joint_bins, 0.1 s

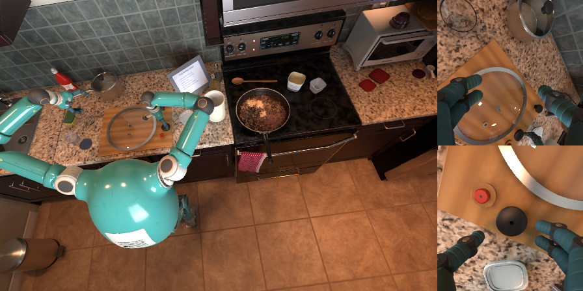R joints 113 64 -79 115 -76 87 -135, 427 -131 62, 0 -1 -100, 86 50 -1, 67, tips 0 -43 145, 12 41 146, -12 41 146. L joints 158 92 -111 114 -72 71 11, 495 251 255, 50 -16 -85, 64 -60 49, 74, tips 0 46 146, 12 -45 147, -12 -45 147. Torso joints 437. Base. Camera -285 -486 1124, 44 3 -90, -9 -99 -8

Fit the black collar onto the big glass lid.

125 127 127 129 124 125 129 137 128 126 128 128 130 128 128 130 128 128 128 128 128 128 128 128 151 128 128 128 128 128 128 128 128 128 128 128 128 128
